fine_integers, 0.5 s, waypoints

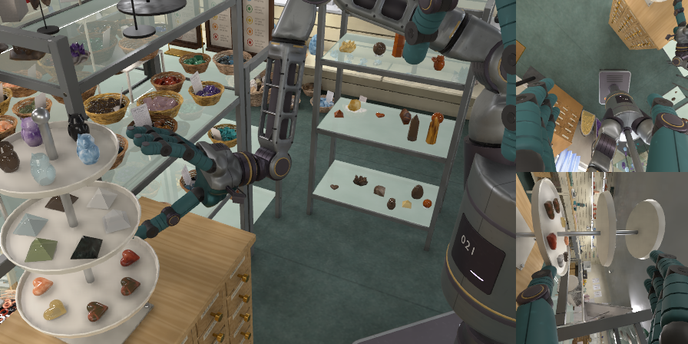R 887 -234 243, 94 28 20, -19 -5 98, 202, tips 0 -120 232, 37 117 235, 0 117 235, -37 117 235. L 507 217 631, 0 0 -100, 0 -100 0, 202, tips 0 120 232, 37 -117 234, 0 -117 234, -37 -117 234. Camera 912 648 889, -25 -77 -58, -95 31 -1
88655,-23379,24272,9291,12442,15222,20170,0,-11972,23223,3685,11653,23465,0,11654,23465,-3685,11655,23465,50746,21721,63135,31408,-2,-7,20170,0,11957,23179,3685,-11691,23447,0,-11692,23447,-3685,-11692,23447

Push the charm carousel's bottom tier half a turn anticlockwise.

97382,-27657,24249,8649,13226,16179,20170,0,-11900,23209,3685,11633,23474,0,11633,23473,-3685,11633,23474,50838,21686,63118,31415,1,-14,20170,0,11958,23178,3685,-11692,23447,0,-11692,23446,-3685,-11692,23446
